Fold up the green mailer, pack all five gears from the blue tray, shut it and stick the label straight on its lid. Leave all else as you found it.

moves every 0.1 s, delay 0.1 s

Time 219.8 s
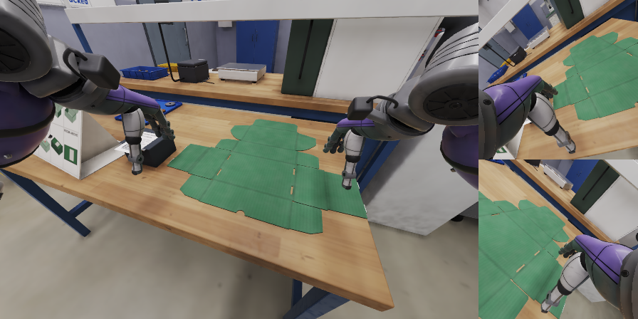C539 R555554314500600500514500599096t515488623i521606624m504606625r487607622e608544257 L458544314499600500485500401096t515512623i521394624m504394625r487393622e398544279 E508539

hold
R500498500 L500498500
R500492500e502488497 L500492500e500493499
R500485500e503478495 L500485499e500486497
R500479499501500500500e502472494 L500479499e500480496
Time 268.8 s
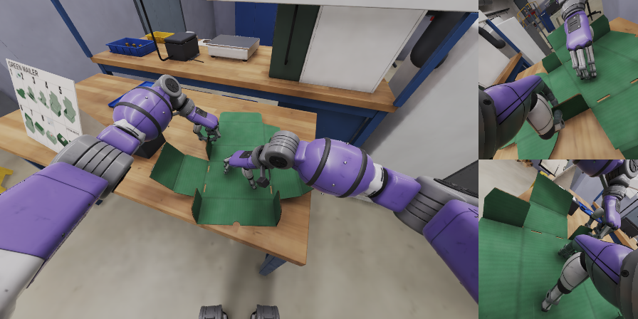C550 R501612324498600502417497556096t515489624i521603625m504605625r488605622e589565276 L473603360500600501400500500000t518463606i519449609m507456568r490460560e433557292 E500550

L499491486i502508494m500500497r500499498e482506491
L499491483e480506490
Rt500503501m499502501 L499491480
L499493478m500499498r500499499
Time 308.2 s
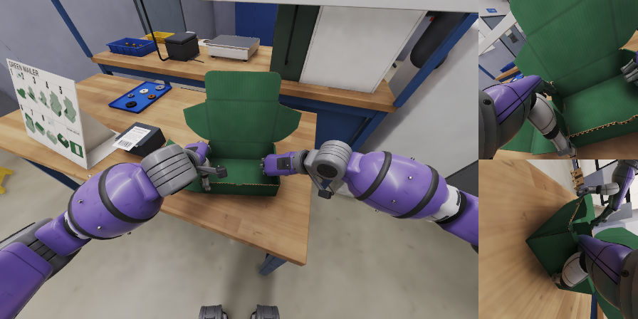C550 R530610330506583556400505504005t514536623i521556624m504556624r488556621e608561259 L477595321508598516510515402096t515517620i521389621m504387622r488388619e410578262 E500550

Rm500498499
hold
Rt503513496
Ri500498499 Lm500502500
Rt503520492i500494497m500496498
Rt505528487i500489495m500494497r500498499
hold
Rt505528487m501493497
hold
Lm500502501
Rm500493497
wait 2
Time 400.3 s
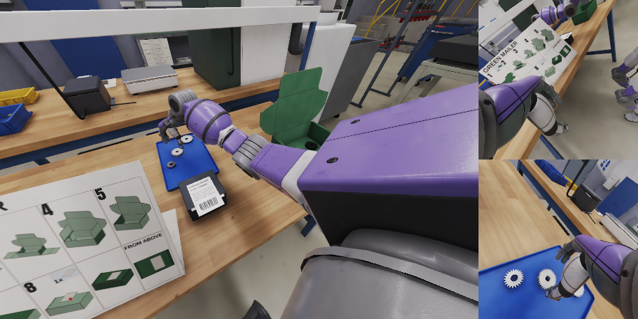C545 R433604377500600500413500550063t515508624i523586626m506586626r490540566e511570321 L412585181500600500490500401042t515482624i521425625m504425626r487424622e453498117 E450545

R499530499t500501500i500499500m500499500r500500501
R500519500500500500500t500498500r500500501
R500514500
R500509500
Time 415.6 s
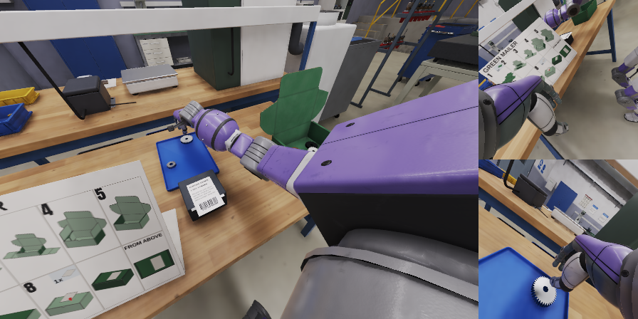C545 R436603402481594529448466578020t515529624i524564626m506564625r490540566e516571322 L412585181500600500490500401042t515482624i521425625m504425626r487424622e453498117 E450545

hold
hold
R499511502
R498521503
R498523502
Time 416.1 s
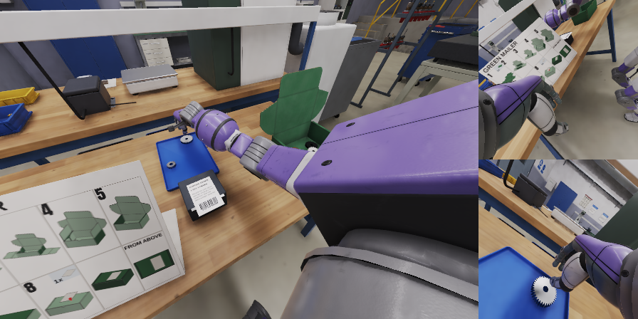C545 R436607402482594529448466578020t515529624i524564626m506564625r490540566e515571321 L412585181500600500490500401042t515482624i521425625m504425626r487424622e453498117 E450545

R499517500
R500511500
R501505499
R502502495t501498501
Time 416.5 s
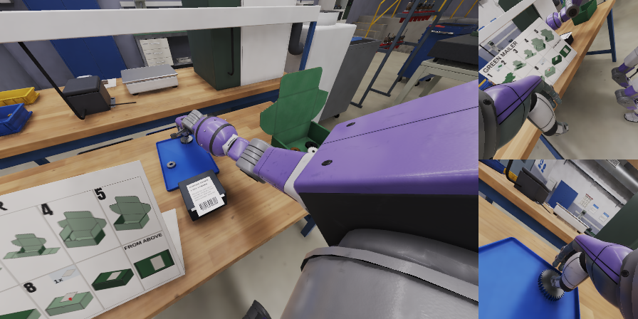C545 R436611403481594529448466578018t514531623i524564626m506564625r490540566e513572320 L412585181500600500490500401042t515482624i521425625m504425626r487424622e453498117 E450545

R503502490
R506501485
R508501482t501495502
R508501481
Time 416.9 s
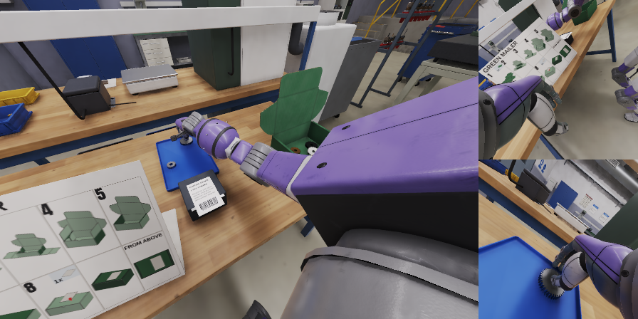C545 R437611398481594529448466578017t515532624i524564626m506564625r490540566e519577318 L412585181500600500490500401042t515482624i521425625m504425626r487424622e453498117 E450545

R507502482t500495502
R506502486499500500500t500495501e514506498
R504501491t500494501
R502495496
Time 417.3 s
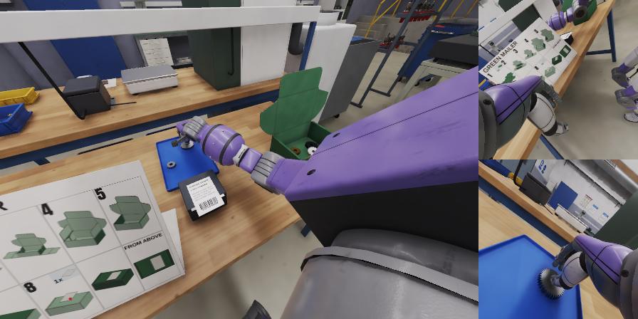C545 R440611392481594529448466578018t516531625i524564626m506564625r490540566e524580317 L412585181500600500490500401042t515482624i521425625m504425626r487424622e453498117 E450545

R500488499499500499500t500493501i500501500m500501500
R501485499495500496500t500488500i500507500m500507500
R502487498490499493500t500489499i500512500m500512500
R502490497487499492500t500488499i500516500m500516500
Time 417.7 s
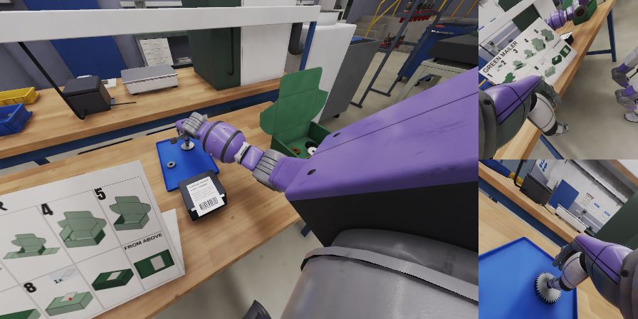C545 R441607390486597522446474580037t515519625i524571626m506571626r490540566e523576320 L412585181500600500490500401042t515482624i521425625m504425626r487424622e453498117 E450545

R502491497486499491500t500487500i500517500m500517500
R502492496487499491500t500487500i500515500m500515500
R502492496488499491500
R501495498492500494500i500504499
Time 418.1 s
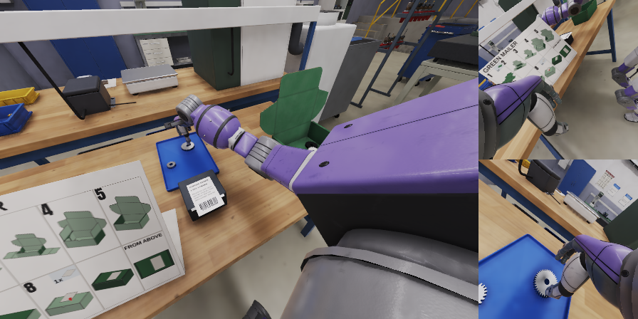C545 R442604388497600505443494582069t515505625i524589626m506589626r490540566e517569323 L412585181500600500490500401042t515482624i521425625m504425626r487424622e453498117 E450545

hold
R500500500
R500499500
hold
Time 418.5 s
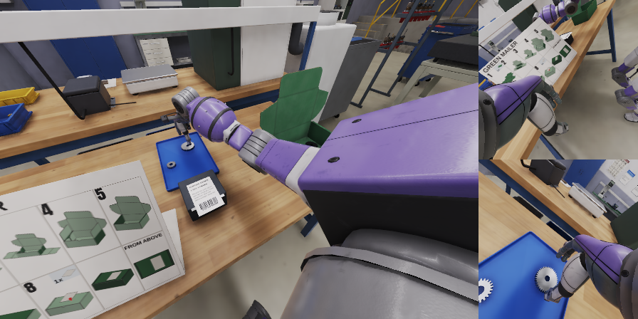C545 R442603388500600500443500582074t515503625i524591625m506591626r490540566e515567324 L412585181500600500490500401042t515482624i521425625m504425626r487424622e453498117 E450545

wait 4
R501499500
hold
hold
hold
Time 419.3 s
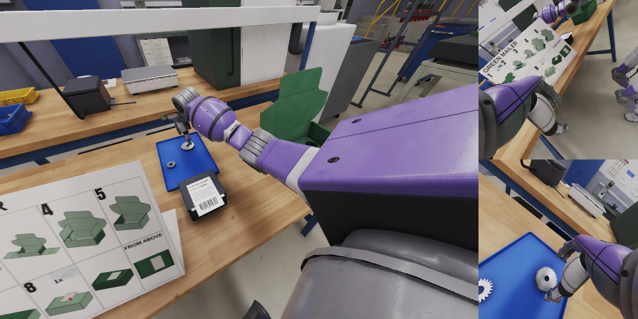C545 R442602388500600500443500582074t515503625i524591625m506591626r490540566e515567324 L412585181500600500490500401042t515482624i521425625m504425626r487424622e453498117 E450545

R500515499t500501500i500498501m500499500
R500528499t500506500i500496500m500497499r500500498
R500530499t500501500i500498500m500499500r500500499
R499520500i500501500
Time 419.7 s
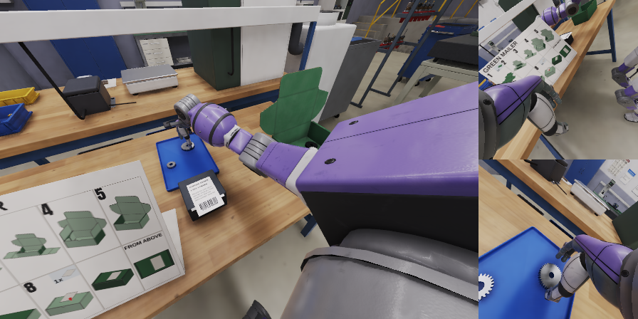C545 R442612387500600500443500582069t515505625i524588625m506590625r490540565e515570322 L412585181500600500490500401042t515482624i521425625m504425626r487424622e453498117 E450545

R500514499m500501500r500500501
R500510499
hold
Rt500499500
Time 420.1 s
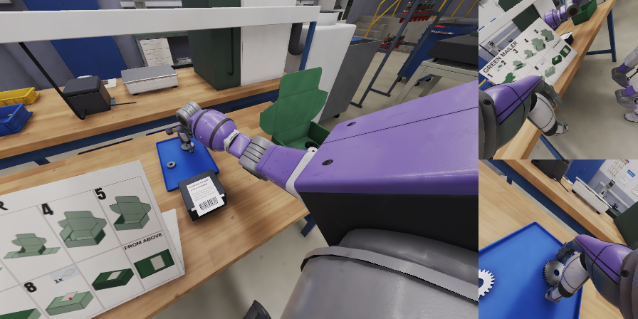C545 R442614388500600500443500582071t515504625i524590626m506590625r490540566e515571322 L412585181500600500490500401042t515482624i521425625m504425626r487424622e453498117 E450545

Rt500504500i500496500m500495501
hold
Ri500496500
Rt500504500i500496500m500495500
Rt500504500i500496500
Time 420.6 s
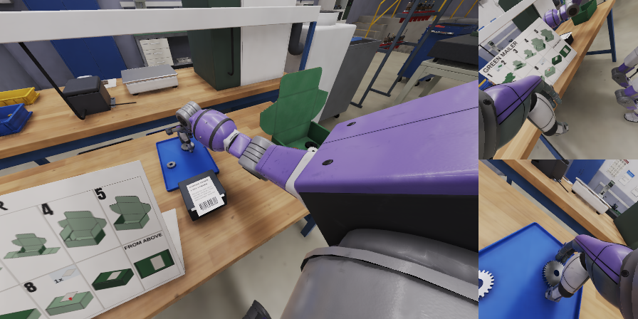C545 R442614388500600501443499582065t515506624i524585626m506587625r490540566e515571322 L412585181500600500490500401042t515482624i521425625m504425626r487424622e453498117 E450545

Rt500504500i500495500m500495500
Rt500505500m500495500
Ri500496500m500495500
Rt500507500i500495500m500495500
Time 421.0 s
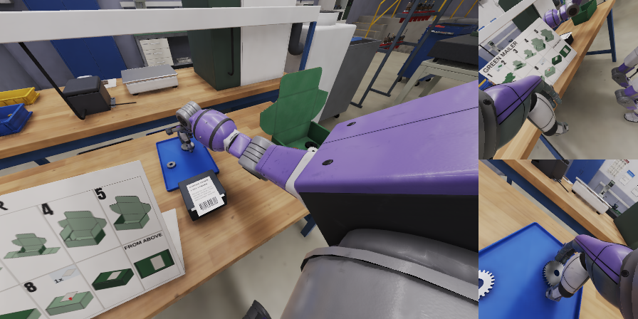C545 R442614388500600501443499582059t515508624i524582626m506581625r490540566e515571322 L412585181500600500490500401042t515482624i521425625m504425626r487424622e453498117 E450545

Rt500511500m500495500
Rt500505500i500495500m501500500
Rt501500500i500495500m500501500
Rt500503500i499498500m500498500
Rt501508500i499496500m500495500r500500498
Rt501512499i499496499m500494499r500500497
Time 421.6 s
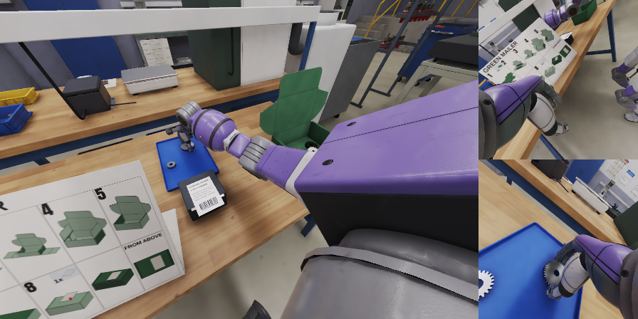C545 R442614388500600500443499582055t514510624i524580626m506580625r490540566e515571322 L412585181500600500490500401042t515482624i521425625m504425626r487424622e453498117 E450545

R501503500i499495499m500495499r500500497
R501500500m500494499r500500497
R501496500t501511499i500495500r500500497
R501492500
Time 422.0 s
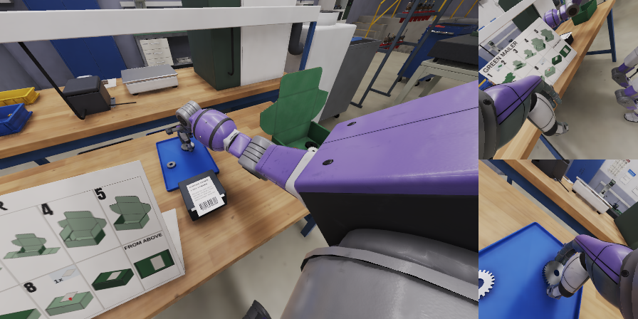C545 R442613387501600500443501582053t515511624i524580625m506580625r490540561e515571321 L412585181500600500490500401042t515482624i521425625m504425626r487424622e453498117 E450545

R500486500r500500497
R500483500
R500488500t500511499r500501497
hold
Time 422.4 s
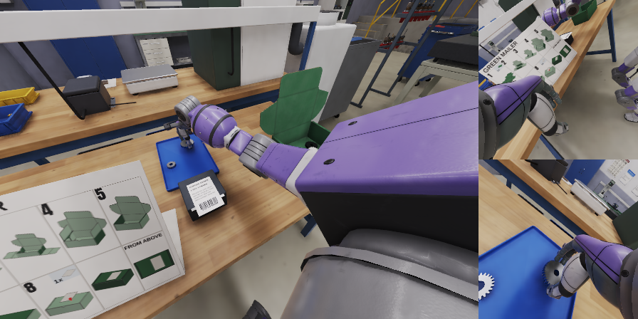C545 R442608387500600500443500582053t515511624i524580626m506580625r490541558e516569322 L412585181500600500490500401042t515482624i521425625m504425626r487424622e453498117 E450545

hold
Rr500501499
R500498500
R500490500
R502481499r500501499
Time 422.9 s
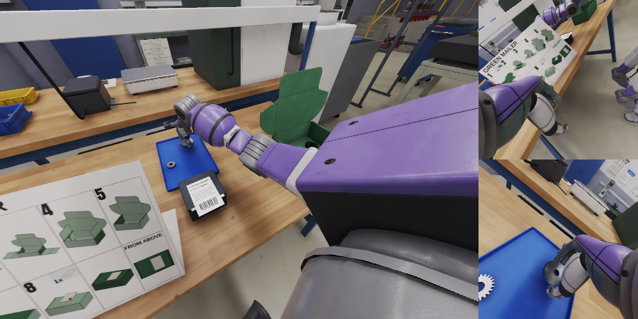C545 R442607387501600500443500582053t515511624i524580626m506580625r490542556e515569323 L412585181500600500490500401042t515482624i521425625m504425626r487424622e453498117 E450545

R513482492500501500500
R526489484500502500500
R538492479500503500500
R544492476500504500500e550512498
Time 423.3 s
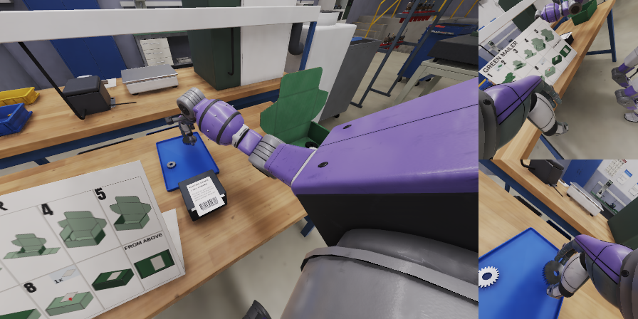C545 R452601382500600501445499584053t515511624i524580626m506580625r490543556e527573323 L412585181500600500490500401042t515482624i521425625m504425626r487424622e453498117 E450545

R546494474499504500500
R546494474499504500500
R546494475499504499500
R547494476499503499500
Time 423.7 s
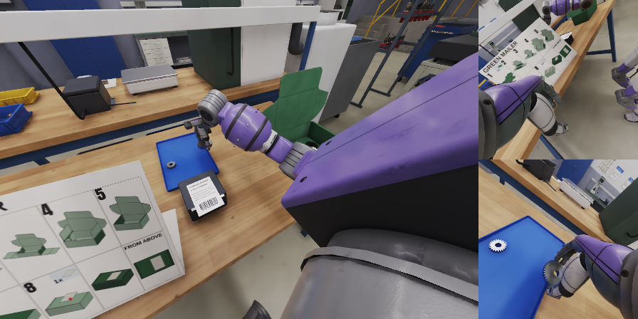C545 R471598371500600501451499587053t515511624i524580626m506580625r490543556e548576320 L412585181500600500490500401042t515482624i521425625m504425626r487424622e453498117 E450545

R548494476499503499500
R549493477
R548493478499502500500
R548493479499502500500
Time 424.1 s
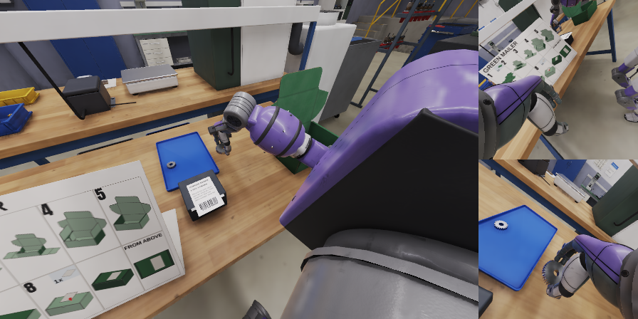C545 R491595361500600501454499589053t515511624i524580626m506580625r490543556e569573314 L412585181500600500490500401042t515482624i521425625m504425626r487424622e453498117 E450545

R548493481499502499500
R549492484
R550492488499501499500
R552493493
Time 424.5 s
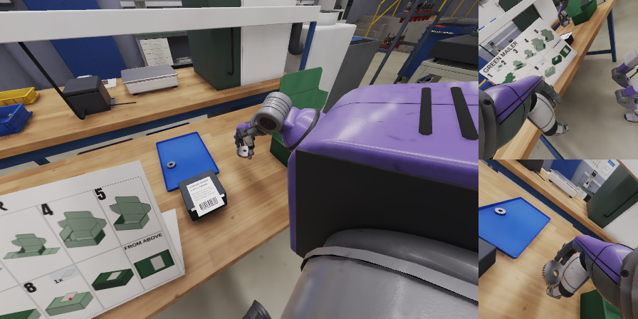C545 R511592354500600500455500589053t515511624i524580626m506580625r490543556e585573301 L412585181500600500490500401042t515482624i521425625m504425626r487424622e453498117 E450545

R553493501
R553494508
R552495514500499499500
R550496517500498500500
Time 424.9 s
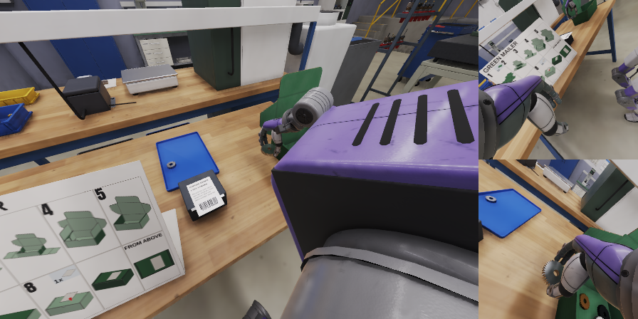C545 R536589357500600500454500589053t515511624i524580626m506580625r490543556e592575288 L412585181500600500490500401042t515482624i521425625m504425626r487424622e453498117 E450545

R550497519500498500500
R548499519500498499500
R544505518500498499500
R538513516500498500500
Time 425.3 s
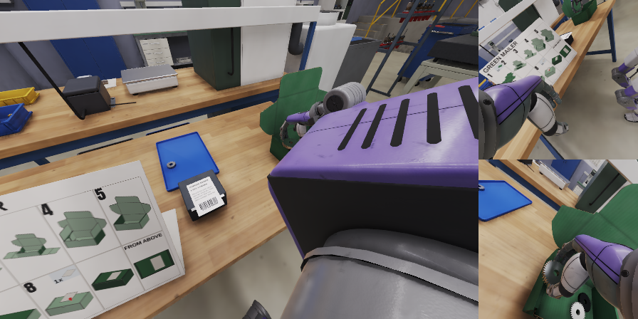C545 R553590364500600500451500587053t515512624i524580626m506580625r490543556e595573284 L412585181500600500490500401042t515482624i521425625m504425626r487424622e453498117 E450545

R523529510
R507542503
R500543500500500499500
R499536500
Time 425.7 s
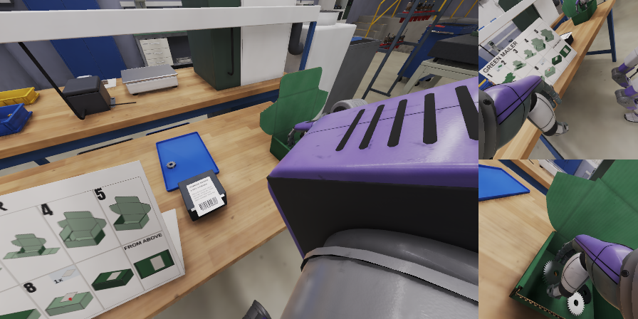C545 R559607367500600499450501587053t514512624i524580626m506580625r490543556e594577280 L412585181500600500490500401042t515482624i521425625m504425626r487424622e453498117 E450545

R500526500
R500516499501500500500
R500508499
R499502500
